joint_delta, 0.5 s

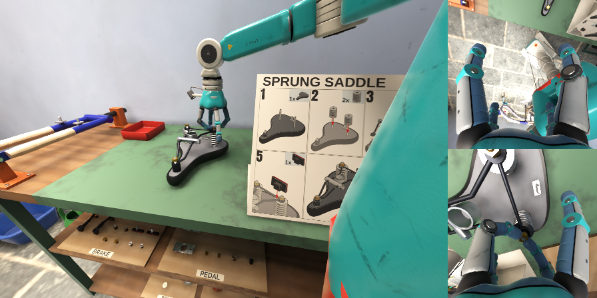R joints 68 73 -78 93 -89 74 -22, 473 -402 93, 0 0 -100, -56 -83 0, 8, tips 0 -10 110, 76 0 122, 0 11 110, -76 0 121. L joints 134 21 -82 43 -51 113 -32, 419 -9 525, 0 0 -100, 0 -100 0, 126, tips 0 73 123, 73 0 123, 0 -73 123, -73 0 123. Torso joints 516. Base. Head -49 29. Camera 136 -68 277, 58 -66 -48, -75 -66 0

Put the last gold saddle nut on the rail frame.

R513509507507510517500509t500495500i503500498m500504500r497500499 B500500500
